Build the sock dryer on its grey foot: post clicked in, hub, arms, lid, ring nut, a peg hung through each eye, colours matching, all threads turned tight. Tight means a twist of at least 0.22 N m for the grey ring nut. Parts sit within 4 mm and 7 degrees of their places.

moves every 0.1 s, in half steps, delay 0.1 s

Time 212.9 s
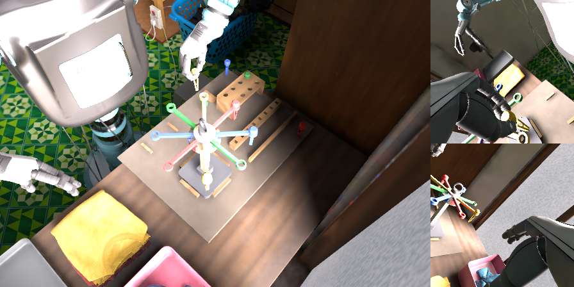C559 R417660322534594496593466489096t515488623i521606624m504606625e312644340 L489661408500600499567500574015t515469625i521438626m504440625e522639489

L525482483
L513504491
hold
hold
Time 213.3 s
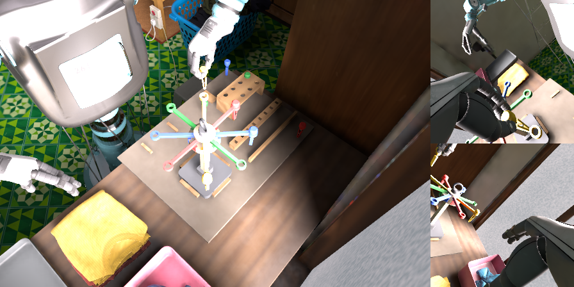C559 R417660322534594496593466489096t515488623i521606624m504606625e312644340 L494657405500600500567500574015t515469625i521438626m504440625e522637485

hold
L503510501500502500500
L503522501501502502500
L503536501e500508507
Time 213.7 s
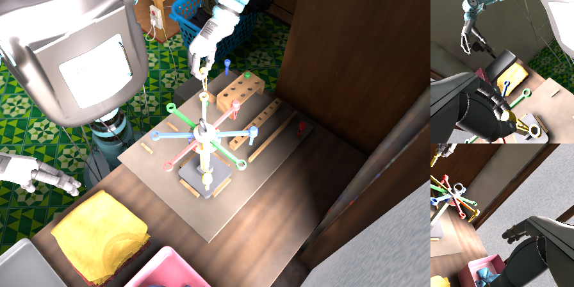C559 R417660322534594496593466489096t515488623i521606624m504606625e312644340 L494659405500600500567500574015t515469625i521438626m504440625e522638485

L500542500
L500542500
L500538500
L500538500
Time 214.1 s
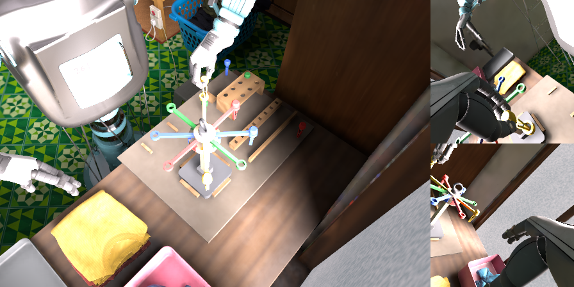C559 R417660322534594496593466489096t515488623i521606624m504606625e312644340 L494667405499600500567500574015t515469625i521438626m504440625e522640487

L500538500
L500538500
L500536500
L500532500
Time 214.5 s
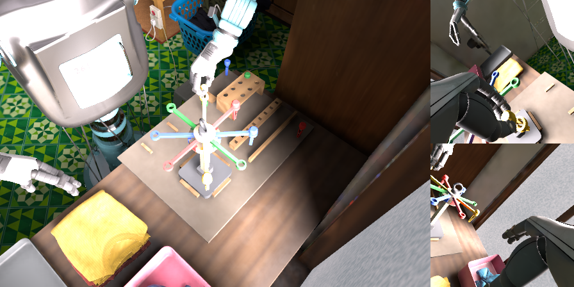C559 R417660322534594496593466489096t515488623i521606624m504606625e312644340 L494675405499600500567500574015t515469625i521438626m504440625e522644489

L501532502
L503534501
L502532499
L502528499
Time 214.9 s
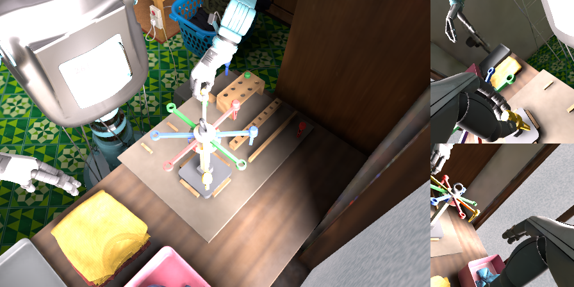C559 R417660322534594496593466489096t515488623i521606624m504606625e312644340 L494680405499600500567501574014t516469625i521438626m504441625e522646490

L502524499
L502520499
L502520499503500501500
hold
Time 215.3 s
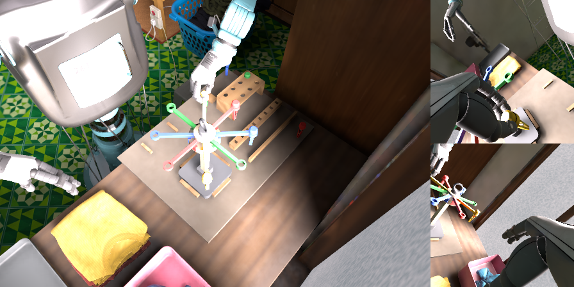C559 R417659322534594496593466489096t515488623i521606624m504606625e312644340 L494682405499600499567501574014t516470625i521439625m504442624e522647490

hold
L499514498
L494508499
L490506499
L487508499
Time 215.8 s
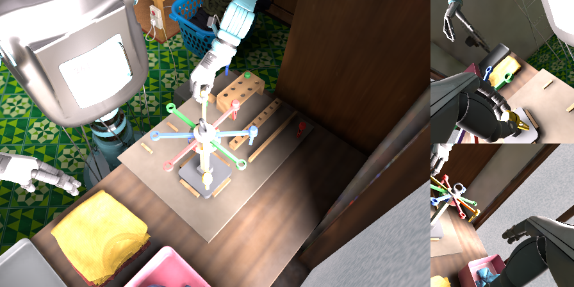C559 R417660322534594496593466489096t515488623i521606624m504606625e312644340 L494682405499600500567501574014t516470625i521439625m504442624e522647490

hold
hold
L502508499
L504508499t500483495i500510497m500504499
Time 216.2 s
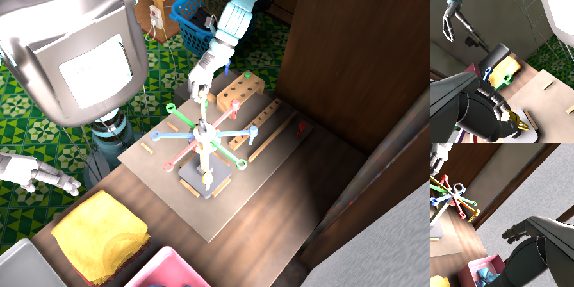C559 R417659322534594496593466489096t515488623i521606624m504606625e312644340 L493682405499600500567500574014t517470625i521439625m504442624e522647489

L504508499t500494499i500503499m500501500
Lt500501500i500499500m500499500
Lt500501500
Lt500502500i500498500m500497500
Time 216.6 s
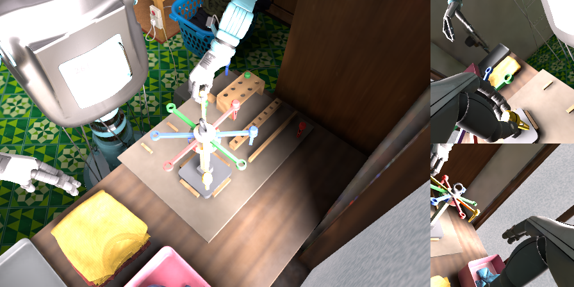C559 R417660322534594496593466489096t515488623i521606624m504606625e312644340 L493682405499600500567501574017t517472625i521438625m504442624e522647489

Lt500502500i500498500m500496501
Lt500505500i500494500m500491502
Lt499505499i500494500m500487503
Lt499502499m500486503
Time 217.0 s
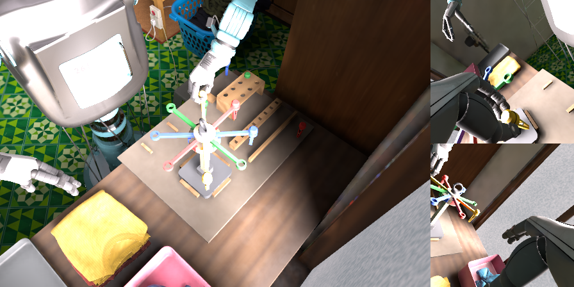C559 R417660322534594496593466489096t515488623i521606624m504606625e312644340 L493682405499600500567501574024t517476625i521433625m504439622e522647489

Lm500486504
L500504500m499487504
L500492500m499487504
L499480503t499503500i500497500m499485504e501484497
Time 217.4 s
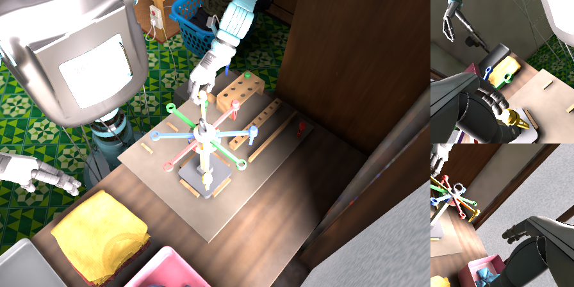C559 R417659322534594496593466489096t515488623i521606624m504606625e312644340 L493682405499600500567501574031t516477624i521431625m504431624e522647490

L499468517m500489502
L499464539m500503499
L501482567i500499500m501508498
L502514585
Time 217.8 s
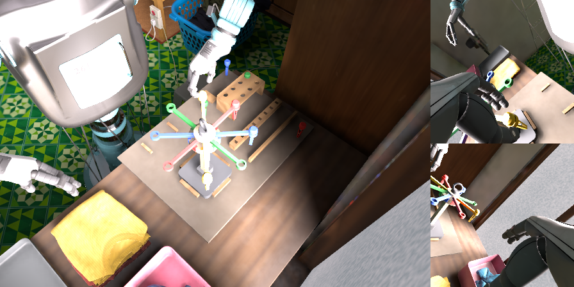C559 R417660322534594496593466489096t515488623i521606624m504606625e312644340 L493676410499600500567500574040t515479624i521428625m504421626e522644493

L501556584500500500500m500504499
L501590569
L501612552
L499620539
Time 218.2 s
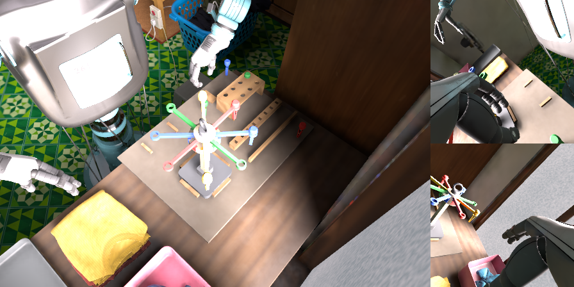C559 R417659322534594496593466489096t515488623i521606624m504606625e312644340 L493689427499600500567500574037t515479624i521427625m504427625e517646511

L501614526
L501600516499500498500
L501570509
L501544504
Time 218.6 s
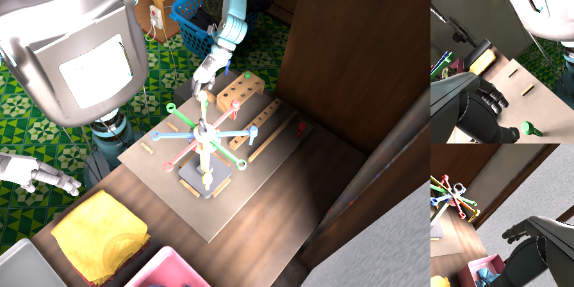C559 R417660322534594496593466489096t515488623i521606624m504606625e312644340 L493712432500600500567500574037t515479624i521427625m504427625e513651517

L500520500
hold
hold
L500510500
L498524501
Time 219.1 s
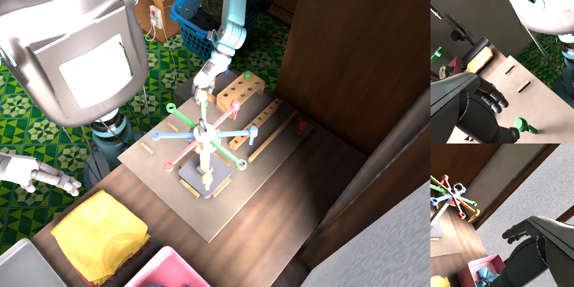C559 R417660322534594496593466489096t515488623i521606624m504606625e312644340 L493716432500600500567500574037t515479624i521427625m504427625e513652517

L498534501
L500538500e504506488
L500534500
L500524500t500498500i500503500m500502500
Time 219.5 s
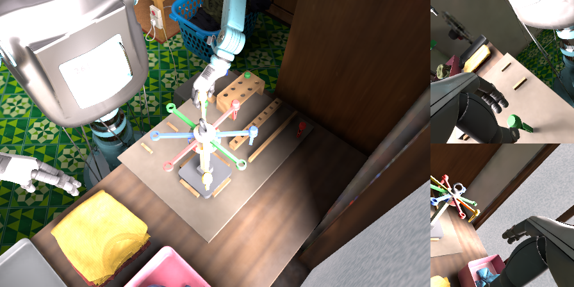C559 R417660322534594496593466489096t515488623i521606624m504606625e312644340 L493722432500600500567500574037t515479624i521427625m504427625e514654516

Lt500496500i500505500m500504500
L500504500t500496500i500505500m500504500
Lt500496500i500505500m500504500
Lt500496500i500505500m500504500
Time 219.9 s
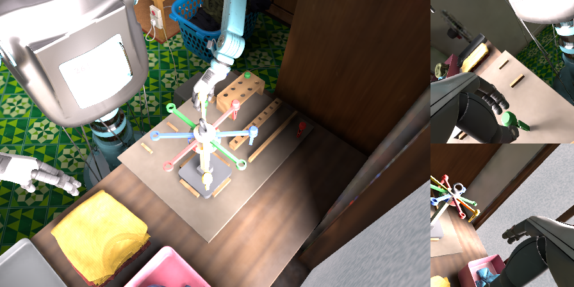C559 R417660322534594496593466489096t515488623i521606624m504606625e312644340 L493726432500600500567500574030t515476624i521432625m504430625e514654515

Lt500496500i500505500m500504500
Lt500496500i500506500m500504500
Lt500496500i500506500m500504500
Lt500501500i500501500m500504500
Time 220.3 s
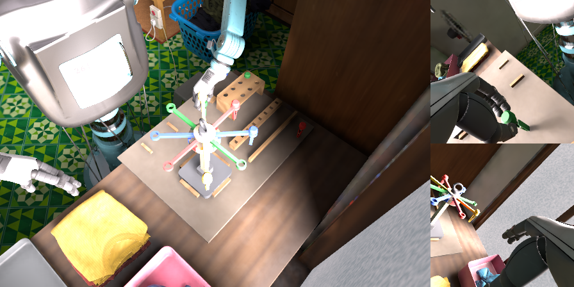C559 R417660322534594496593466489096t515488623i521606624m504606625e312644340 L493726432500600500567500574021t515472624i521438626m504435625e514654515

Lm500504500
Lm500504500
Lm500505500
Lt500499500m500505500
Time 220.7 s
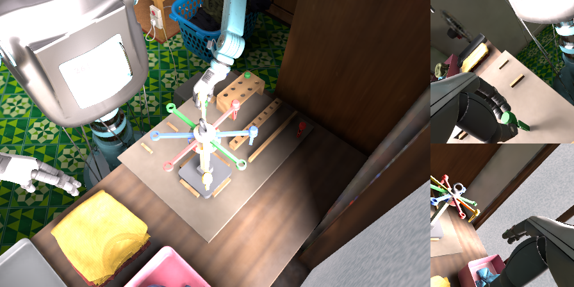C559 R417660322534594496593466489096t515488623i521606624m504606625e312644340 L493726432500600500567500574019t515474624i521438626m504440625e514654515

Lt500495499i500503499m500500499
Lt501489498i500507498m500501499
Lt501487497i499508498
Lt501487496i499509497m500504498
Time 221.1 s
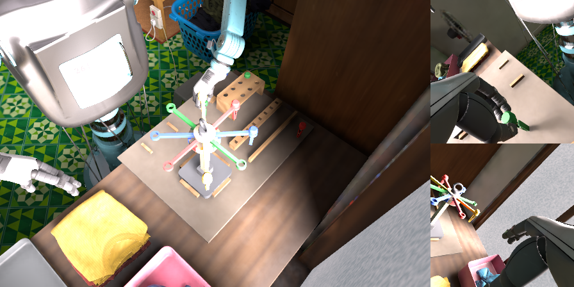C559 R417660322534594496593466489096t515488623i521606624m504606625e312644340 L493726432500600500567500574017t515472624i521440625m504442625e514654515

Lt501487497i499510497
L500498500
L500488500t501487497
L499474498
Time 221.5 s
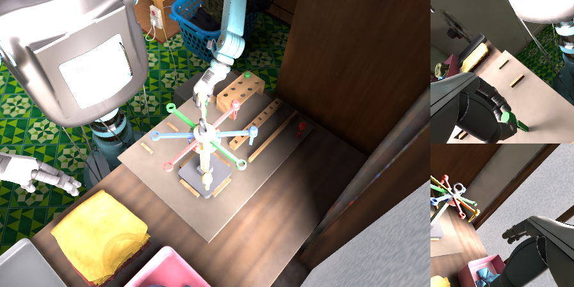C559 R417660322534594496593466489096t515488623i521606624m504606625e312644340 L493726432500600500567500574015t515471624i521440626m504442625e514654515

L491454487
L481436472
L473418456
L470404448
